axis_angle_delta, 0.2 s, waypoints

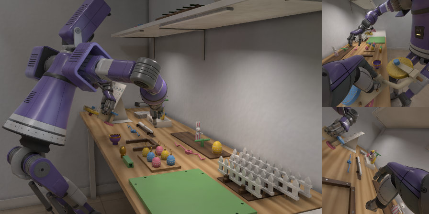R 411 -234 138, 30 21 -93, 75 55 37, 65, tips 15 7 124, 24 87 125, 6 87 125, -10 40 66. L 357 147 147, -51 -1 -86, 4 100 -4, 2, tips 16 -40 124, 21 -58 127, 4 -55 125, -12 -52 121. Base. Camera -693 -1308 476, 72 68 -17, 69 -73 0

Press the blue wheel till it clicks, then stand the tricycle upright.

right position: -1.0 -3.3 0.0; rotation: 0.58 -0.79 -0.19 2.8; gripper: 6.5; thumb: 0.0 0.0 0.0; index: 0.0 0.1 0.0; middle: 0.0 0.0 0.0; ring: 0.0 0.0 0.0
left position: 0.3 -1.1 0.7; rotation: 0.38 0.58 0.72 9.6; gripper: 0.0; thumb: -0.1 -2.5 -1.2; index: -0.1 1.4 -0.5; middle: 0.1 0.7 -0.4; ring: 0.0 0.3 -0.1
base: 0.0 0.0 0.0
